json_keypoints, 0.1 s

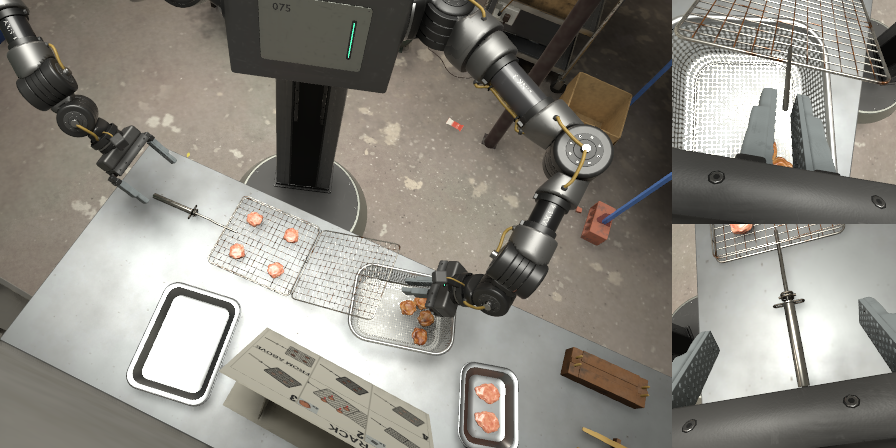R 337 -328 127, 22 67 -70, 95 -31 0, 110. L 532 280 131, -21 -63 -75, -95 31 0, 13. Base. Camera 876 32 1137, -43 6 -90, -8 99 11
{"right": {"points": [311.0, -408.4, 211.5, 275.7, -307.5, 126.7, 399.2, -347.5, 127.1]}, "left": {"points": [556.8, 355.6, 220.7, 516.1, 284.6, 131.3, 547.9, 274.4, 131.3]}, "base": [0.0, 0.0, 0.000]}

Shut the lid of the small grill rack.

{"right": {"points": [311.1, -408.3, 211.4, 275.9, -307.4, 126.6, 399.4, -347.4, 127.1]}, "left": {"points": [556.9, 355.5, 220.5, 517.1, 284.3, 131.1, 547.0, 274.7, 131.0]}}
